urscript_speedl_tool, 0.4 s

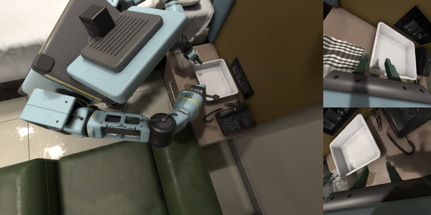R 310 923 393, 45 85 27, 3 29 -96, 50. L 306 945 664, 72 70 -6, 26 -35 -90, 45. Camera 1049, 6 94 33, 100 -6 0

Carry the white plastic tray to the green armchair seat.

speedl(in_tool([0.000, 0.000, 0.000, 0.00, 0.00, 0.00]), a=5) # right
rq_move(139) # right
speedl(in_tool([-0.035, -0.025, 0.125, 0.00, 0.00, 0.00]), a=5) # left
rq_move(154) # left
